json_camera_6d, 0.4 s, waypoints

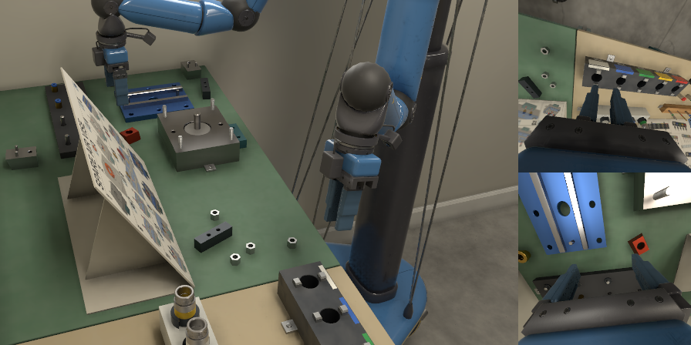R -348 -201 1579, -4 82 58, 40 54 -74, 94. L 131 75 1063, -14 92 35, 42 38 -82, 24. Base. Camera 1711, 4 -82 -58
{"right": {"position": [-0.348, -0.201, 1.579], "rotation": [0.914, -0.204, 0.351, 0.404, 0.541, -0.738], "gripper": 0.094}, "left": {"position": [0.131, 0.075, 1.063], "rotation": [0.895, -0.030, 0.445, 0.422, 0.381, -0.823], "gripper": 0.024}, "base": [0.000, 0.000, 0.000]}

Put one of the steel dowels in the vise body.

{"right": {"position": [-0.347, -0.201, 1.579], "rotation": [0.914, -0.203, 0.352, 0.404, 0.541, -0.737], "gripper": 0.094}, "left": {"position": [0.132, 0.075, 1.063], "rotation": [0.895, -0.030, 0.446, 0.422, 0.382, -0.822], "gripper": 0.024}, "base": [0.056, -0.002, 0.042]}
